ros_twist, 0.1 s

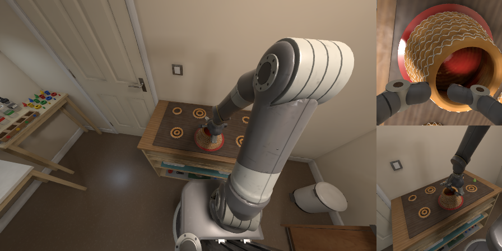R 491 -5 154, 21 0 -98, 98 1 21, 18, tips 0 -22 158, 30 123 159, 0 20 160, -30 124 157. Base. Camera 14 156 872, 61 0 -79, 0 -100 0

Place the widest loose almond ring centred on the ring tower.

twist: {linear: {x: 0.153, y: 0.028, z: 0.048}, angular: {x: 0.00, y: 0.00, z: 0.00}}
gripper: {position: 0.018}
thumb: {thumb_x: 0.000, thumb_y: 0.000, thumb_z: 0.000}
index: {index_x: 0.000, index_y: -0.010, index_z: 0.012}
middle: {middle_x: 0.000, middle_y: 0.000, middle_z: 0.000}
ring: {ring_x: 0.000, ring_y: 0.000, ring_z: 0.000}
cmd_vel: {linear: {x: 0.000, y: 0.000}, angular: {z: 0.00}}
